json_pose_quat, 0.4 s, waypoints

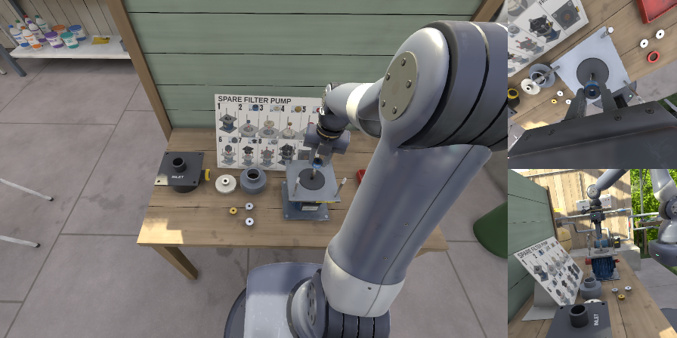R 451 -20 249, -1 1 -100, -24 -97 0, 29. Base. Camera 14 156 799, 59 2 -81, 4 -100 0
{"arm": {"position": [0.451, -0.020, 0.249], "rotation": [0.002, -0.993, 0.121, 0.006], "gripper": 0.029}, "base": [0.000, 0.000, 0.000]}

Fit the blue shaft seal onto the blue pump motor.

{"arm": {"position": [0.450, -0.021, 0.241], "rotation": [0.001, -0.993, 0.121, 0.005], "gripper": 0.000}}
